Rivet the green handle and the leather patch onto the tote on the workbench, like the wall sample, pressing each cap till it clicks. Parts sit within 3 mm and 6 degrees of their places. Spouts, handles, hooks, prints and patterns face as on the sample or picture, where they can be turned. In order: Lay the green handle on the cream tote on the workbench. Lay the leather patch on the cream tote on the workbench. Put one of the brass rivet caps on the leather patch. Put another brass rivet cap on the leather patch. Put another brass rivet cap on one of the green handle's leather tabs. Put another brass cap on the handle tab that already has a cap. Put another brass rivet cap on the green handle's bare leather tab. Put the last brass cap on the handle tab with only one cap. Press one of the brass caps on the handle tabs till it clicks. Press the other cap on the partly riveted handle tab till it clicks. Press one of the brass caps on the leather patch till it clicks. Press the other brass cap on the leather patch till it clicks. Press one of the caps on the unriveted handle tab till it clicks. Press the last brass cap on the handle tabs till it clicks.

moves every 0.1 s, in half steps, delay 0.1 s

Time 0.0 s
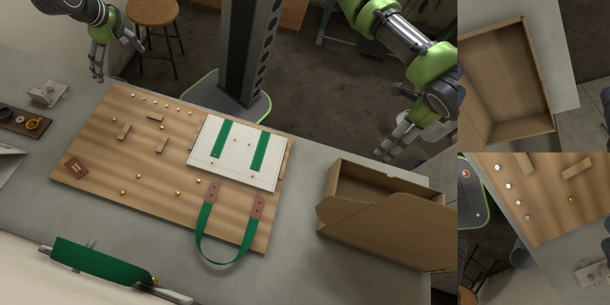C562 R438644392500600500434500425126t500425646i512574647m488574647e447564460 L614636336500600500566500575126t500575645i512426647m488426647e570578403

R500498504 L499498503
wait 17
Rt500501500i500499500m500499500 L498496505t500499500i500501500m500501500
R498496505500504500500t500509500i500491500m500491500 L484496509500506500500t500491500i500509500m500509500
R495496504500508500500t500512500i500488500m500488500 L466498512500512500500t500488500i500512500m500512500
R489496505500518500500t500511500i500489500m500489500 L431500521500524500500t500489500i500511500m500511500
R483494505500526500500t500510499i500490499m500490499 L399500528500536500500t500489500i500511500m500511500
R476494506498534501500t500511500i500489500m500489500 L376498536500544500500t500489500i500511500m500511500
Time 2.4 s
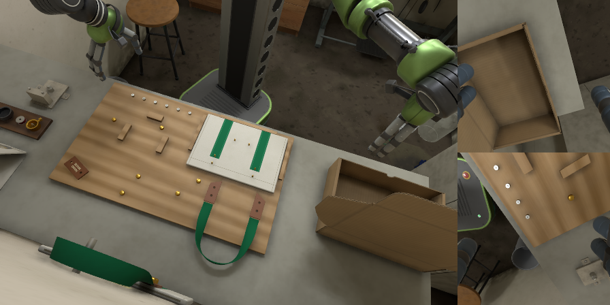C562 R437644392500600501431500428109t500436646i512562647m488562647e447564460 L609636337500600500571500571110t500564646i512437647m488437647e567581406

R473492507498538501500t500511500i500489500m500489500 L366498538500548500500t500489500i500511500m500511500
R473494507499540498500t500512500i500488500m500488500 L362498538500548500500t500489500i500511500m500511500
R473492507499540498500t500511498i500489497m500489497 L361500536498548501500t500489498i500511497m500511497
R472492506500540500500t500511493i500489492m500489492 L360500534498546501500t500489494i500511493m500511493
R474492505500540500500t500512487i500488486m500488486 L359502532501544502500t500488488i500512487m500512487
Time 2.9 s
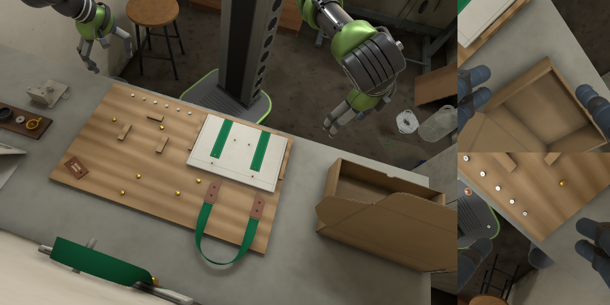C562 R432643392500600500414500449076t500453645i512546646m488546646e444567464 L581636344501600500590499543078t500548646i512453646m488453646e553591421

R474494505500540500500t500512486i500488487m500488487 L359500532501542502500t500488485i500512486m500512486
R472494506500542500500t500509491i500493493m500493493 L359500532501540502500t500489489i500510490m500510490
R472494506500542500500t500505498i500497499m500497499 L360500529501540502500t500495498i500503499m500503499
R472492506498542501500t500501498i500499498m500499498 L360500529500540500500t500499498i500501499m500501499
R475492507498540501500t500503499i500499499m500499499 L358500530500540500500t500498499i500502499m500502499
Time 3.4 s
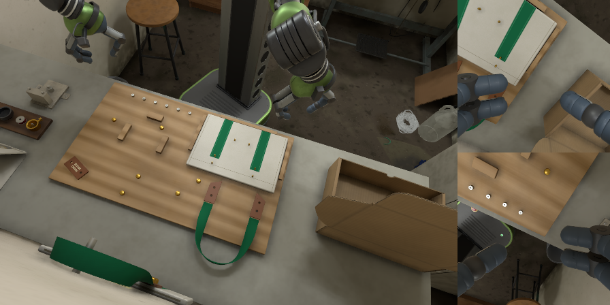C562 R426642393500600501403500477045t500468631i512531633m488531633e441570468 L552637350501600500599500514044t500531631i512470631m488470631e545595432

R474492505498540501500t500511495i500492497m500492497 L358500530499540503500t500498498i500502498m500502498
R472494506500540500500t500500499i500498499m500498499 L358498528499540503500
R472494506499540498500t500499500 L359500528501540502500
R472494506500542500500i500502500m500502500 L359500528501540502500
R472494506500542500500 L360500529501540502500
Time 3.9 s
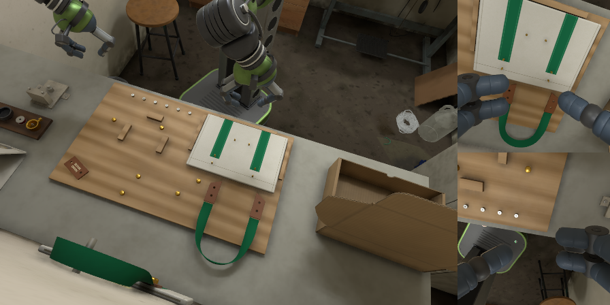C562 R420641393500600500400500506038t500472629i512527630m488527630e439574472 L522637355501600500599499484041t500530630i512471631m488471631e539595436

R474494505500542500500 L358498530501540502500
R472492506498540501500 L358498530501540502500
R472492506498540501500 L359498528501538502500
R474494505500540500500 L359500526499538503500
R474492505500540500500 L359500526499536503500
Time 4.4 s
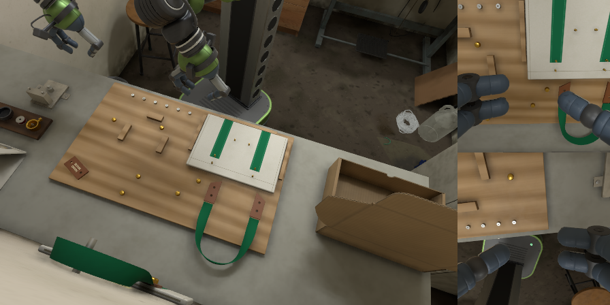C562 R414640394500600500407500536040t500471630i512528630m488528630e438577477 L492637360501600500590500456041t500530630i512471631m488471631e530593434

R474494505500542500500 L358500524500536500500
R474494505498542501500 L358498524500534500500
R474494505498542501500 L358498524501534502500
R474492505498540501500 L360498523499534503500
R474492505500540500500 L360498523499532503500
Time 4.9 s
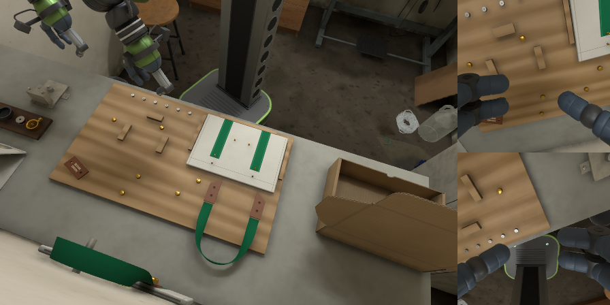C562 R408639394500600500422500562040t500471630i512528630m488528630e438579481 L462638365501600500576499435041t500530630i512471631m488471631e516588430

R476494504500538500500 L363498521499532503500
R477494503500534500500 L370498521501530502500
R484496503500526500500 L396498516501526502500
R488496503500518500500 L427498512501518502500
L462498508
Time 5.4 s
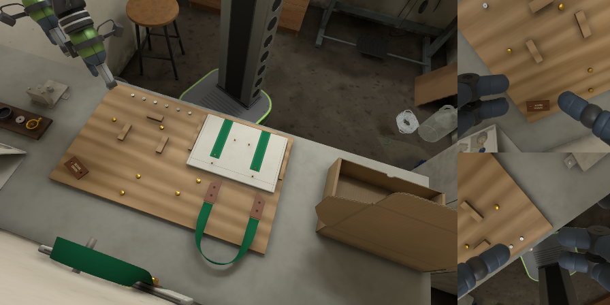C562 R403638394500600500440500580040t500471630i512528630m488528630e438581483 L433638369501600500559500419041t500530630i512471631m488471631e498577427

L485496504
hold
hold
R503498501500502500500
hold
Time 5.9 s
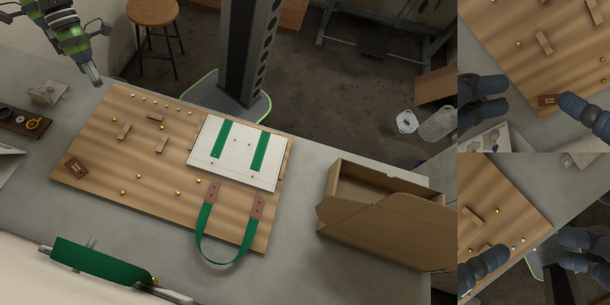C562 R402638395500600500444500583040t500471630i512528630m488528630e438581483 L428638370500600500556500417041t500530630i512471631m488471631e494575426

hold
hold
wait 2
R504496505 L505498502
hold
hold
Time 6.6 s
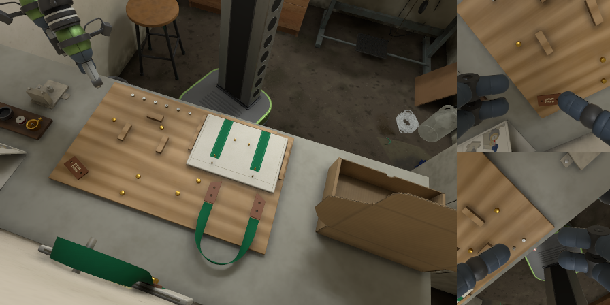C562 R402638395500600500445500583040t500471630i512528630m488528630e438581484 L428638370500600500556500417041t500530630i512471631m488471631e494575426

L503498503
hold
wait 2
B501501503
B503502512
L503498501 B507505524
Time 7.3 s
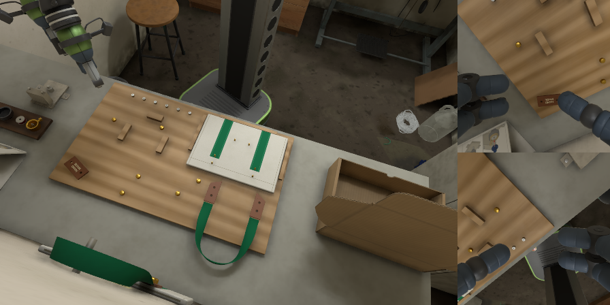C562 R403638395500600500444500583040t500471630i512528630m488528630e438581483 L429638370500600500556500417041t500530630i512471631m488471631e495575426

B510507536
B513510548
L504500494500500500500 B516512558
B518514565
L504498501 B519515571
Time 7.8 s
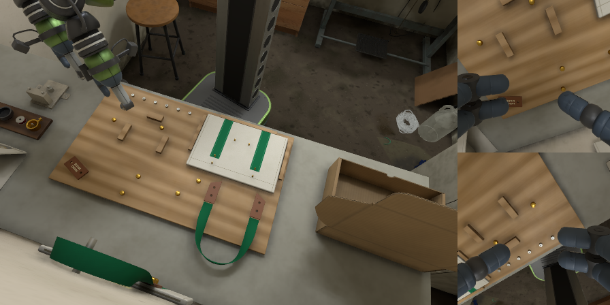C562 R420638371501600500433500574040t500471630i512528630m488528630e442581464 L450638350500600500568500427041t500530630i512471631m488471631e507575416

B520515575
B520515576
B520516575
B519516572
B518514566
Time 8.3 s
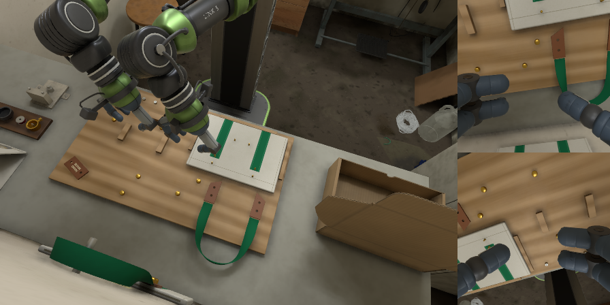C562 R462638335500600500415500552040t500471630i512528630m488528630e457581431 L496638323500600500585500448041t500530630i512471631m488471631e533575403

B516512559
B514510550
B510508539
B507505527
B504503515
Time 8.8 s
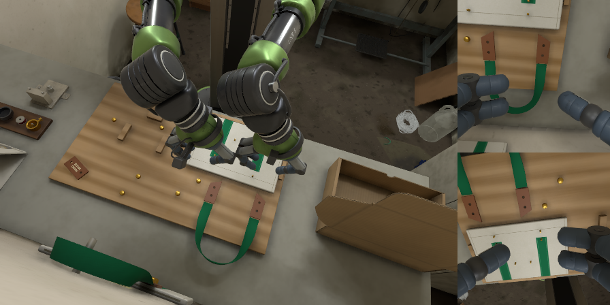C562 R500638316500600501406500533040t500471630i512528630m488528630e475581409 L536638312500600500594500467041t500530630i512471631m488471631e554575397

hold
hold
hold
hold
hold
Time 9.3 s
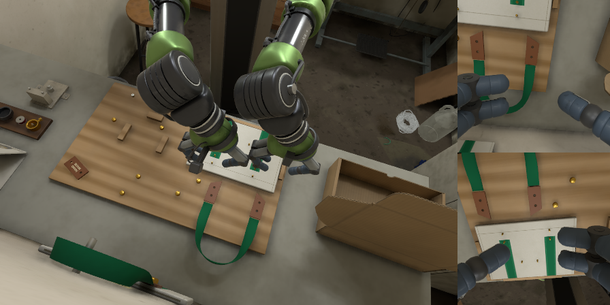C562 R504637315500600500405500531040t500471630i512528630m488528630e477581407 L540637312500600500595500469041t500530630i512471631m488471631e557575397

hold
hold
hold
hold
hold
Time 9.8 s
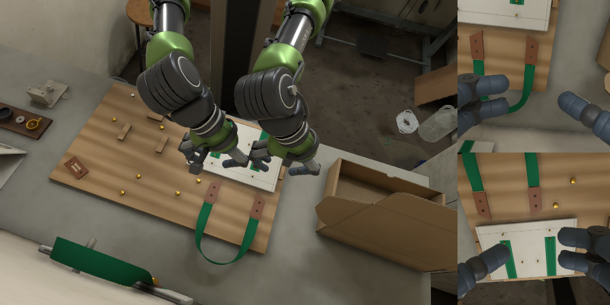C562 R504638315500600500405500531040t500471630i512528630m488528630e477581407 L540638311500600500595500469041t500530630i512471631m488471631e557575397

R499504502e500502494 L501504502e500502494
R501516502e500514494 L501516502e500512494
R501530502e500528494 L501530502e500526494
R501544502e500540494 L501544502e497538495
R499556502e500546494 L499556502e498544493
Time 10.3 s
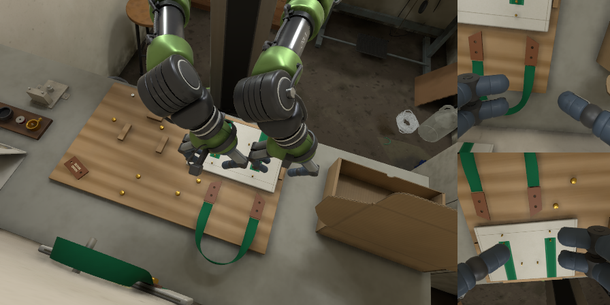C562 R504640315500600500405500531040t500471630i512528630m488528630e477583406 L540640311500600500595500469041t500530630i512471631m488471631e557577397

R499560502e500550494 L499560502e498548493
R499560502e500550494 L499560502e498550493
R501556502e501552496 L501556502e499550496
R501554502e501550496 L501554502e499550496
R501552502e501550496 L501552502e499550496
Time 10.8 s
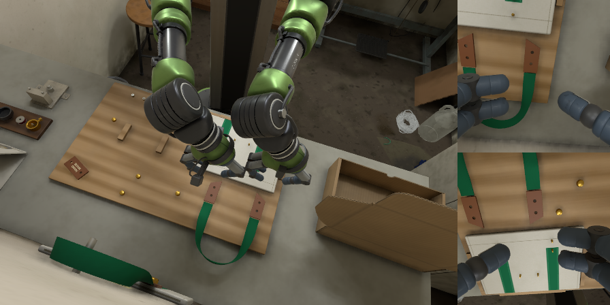C562 R504653315500600500405500531040t500471630i512528630m488528630e477594406 L540653311500600500595500469041t500530630i512471631m488471631e557588397

R501550502e499550496 L501548502e499550496
R499550502e499550496 L501550502e499550496
R499550502e499550496 L499550502e499550496
R499550502e499552496 L499552502e499550496
R501552502e501552496 L499552502e499550496
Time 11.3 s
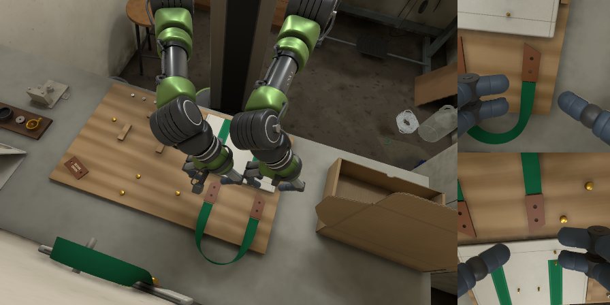C562 R504664315500600500405500531040t500471630i512528630m488528630e477606406 L540664311500600500595500469041t500530630i512471631m488471631e557599397

R501552502e501552496 L501552502e499550496
R501554502e501550496 L501554502e499550496
R499552504e499550496 L501552502e499550496
R499550502e499550496 L501550502e499550496
R499544502e499550496 L501542502e499550496
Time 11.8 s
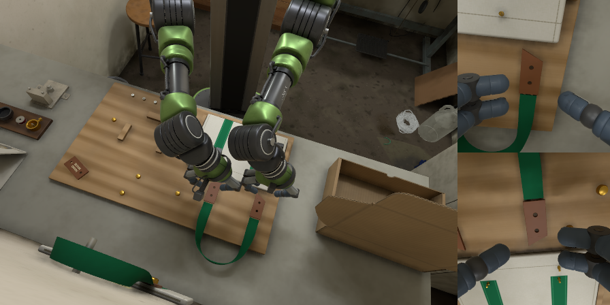C562 R504675315500600500405500531040t500471630i512528630m488528630e477617406 L540675311500600500595500469041t500530630i512471631m488471631e557611397

R501532502e501544496 L499532502e499544498
R501518502 L499518502
hold
hold
hold
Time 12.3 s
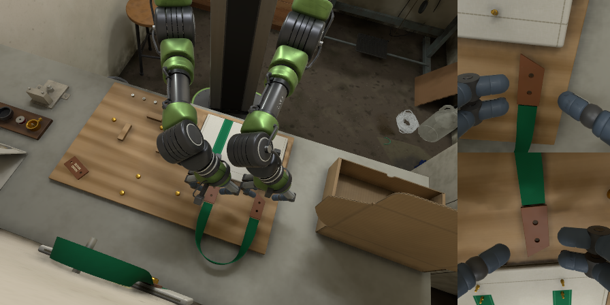C562 R504682315500600500405500531040t500471630i512528630m488528630e477626406 L540682311500600500595500469041t500530630i512471631m488471631e557619397

R498512501 L499512502
R498526499 L499526502500502500500
R497546497 L498544499
R495558497 L496556499500504500500
R497554497 L496552499
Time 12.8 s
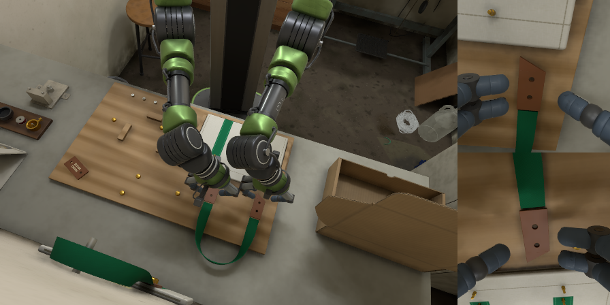C562 R504686314500600501405500531040t500471630i512528630m488528630e477625406 L540686311500600500595500469041t500530630i512471631m488471631e556619396

R498542499 L499542502
R499530502 L499530502
R499522502 L501522504
R499514502 L501514504
hold
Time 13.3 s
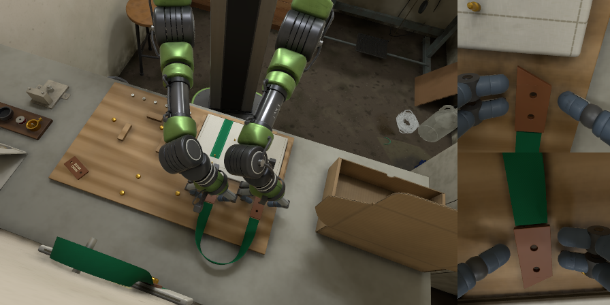C562 R503695314500600500405500531040t500471630i512528630m488528630e477624404 L539695311500600500595500468041t500530630i512471631m488471631e555616394

hold
L501500502
Rt500499500
hold
Rt500505500i500495500m500495500 Lt500495500i500505500m500505500
hold
Ri500495500m500495500 Lt500495500i500505500m500505500
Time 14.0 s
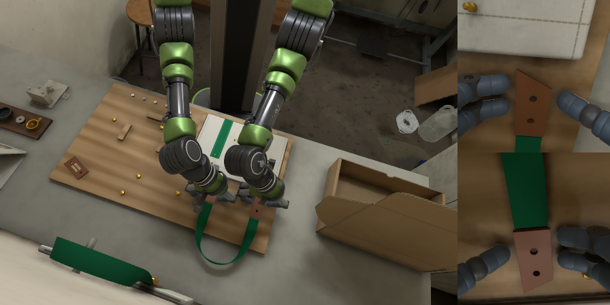C562 R503696314500600500405500531037t500472629i512526630m488526630e477624404 L539695311500600500595500468037t500527629i512473631m488473631e555616393

Rt500505500i500495500m500495500 Lt500495500i500505500m500505500
Rt500505500i500495500m500495500 Lt500495500i500505500m500505500
Ri500495500m500495500 Lt500495500i500505500m500505500
Rt500500501i500495500m500498500 Lt500498500i500505500m500502500
Rt500502499i500499499 Lt500498499i500501499m500502499
Rt500503498i500498499m500498499 Lt500497498i500502498
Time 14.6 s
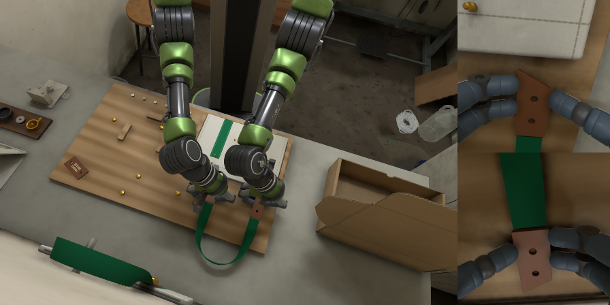C562 R503696314500600500405500531025t500478630i512520631m488520631e477624404 L539695311500600500595500468025t500521630i512480631m488479631e555616393

Rt500505498m500497499 Lt500496498i500503498m500503498
R501500502i500497499 Li500503499m500503499
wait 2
Lt500497499i500503499m500503499
Lt500496499
Li500504499m500504499
R501500502 L501498502
R501488502 L501488502t500495497i500505498m500505498
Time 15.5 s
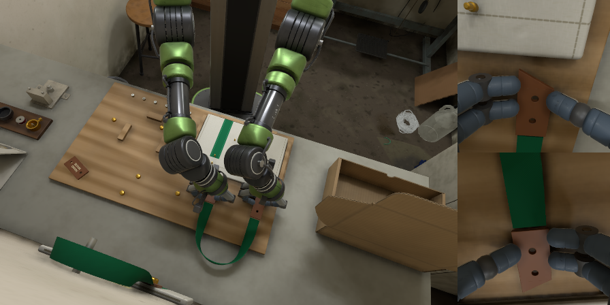C562 R503695314500600500405500531022t500481628i512519630m488519630e477624404 L539695311500600500595500468022t500519628i512481630m488480630e555616393

R501472502 L501472502t500494497
R501442502 L501442502
R500420506t500504499i500497499m500497499 L500420506t500492497i500506498m500506498
R500416529t500504498 L496416530
R498428555499500502500t500505498i500496499m500496499 L494430561500498500500t500491496i500507497m500507497
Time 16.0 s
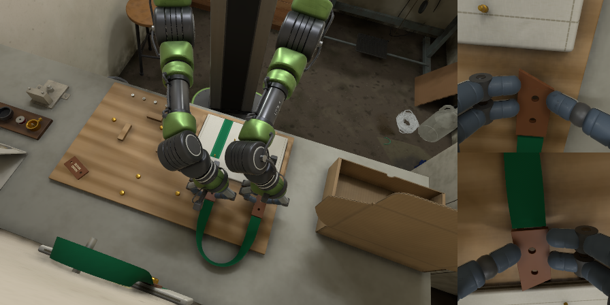C562 R503688314500600500405500531021t500480629i512519630m488519630e477625406 L539688311500600500595500468021t500519628i512481630m488481630e556618396

R497458582t500506497m500495498 L491458587502498501500
R497484596499500502500i500495498 L489484603502498501500t500490494i500509496m500508496
R498510601t500507497i500494498m500494498 L488508607502498499500
R497524595499500502500 L489524601
R497534572t500508495m500494497 L492534575502498501500
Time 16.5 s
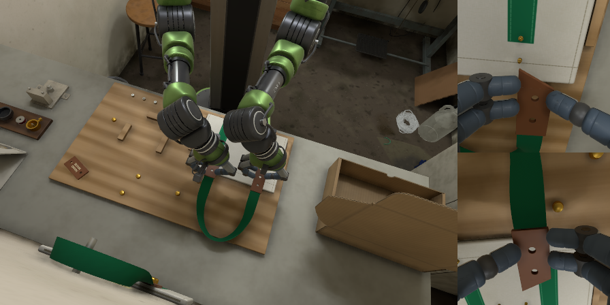C562 R503680329499600499405500531021t500481629i512519631m488519631e476634421 L537680327500600500595500469021t500519629i512481630m488481631e559629410

R499538543t500509495i500493497m500493497 L496538546502498501500
R499528518 L499528520
R500516506t500510494i500492496m500492496 L500516508
hold
hold
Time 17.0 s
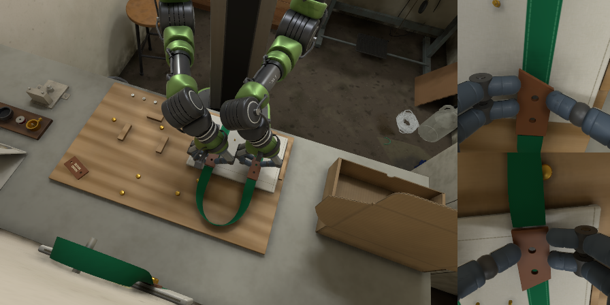C562 R502686338499600499405499531021t500481629i512519631m488519631e475637430 L536686337500600501595500470021t500519629i512481630m488481631e561633418

hold
R501508502502500499500 L500508500
R503516503505500497500 L501518498498502501500
R501522502 L501524498
R501524502 L502524499
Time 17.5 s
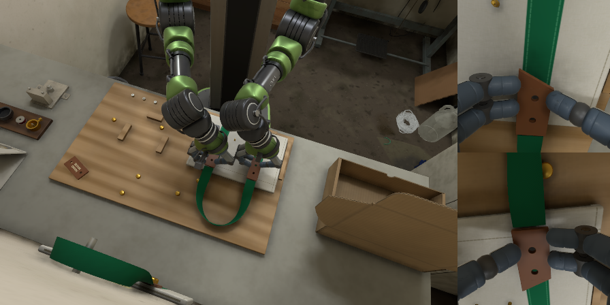C562 R502688339499600501405499531021t500481629i512519631m488519631e475637430 L536687337500600501595500470021t500519629i512481630m488481631e561633418

R501522502 L502520501
R501518502 L501518502
R501512502
L499506502
hold
